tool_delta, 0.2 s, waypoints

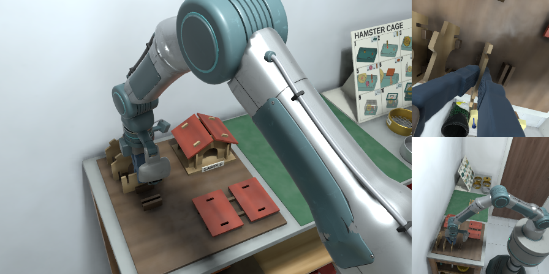R -128 720 638, 0 100 0, 43 0 -90, 4. Base. Camera 778, 3 67 74, 100 -5 0

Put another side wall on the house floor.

R504503463500500500496 B500501500
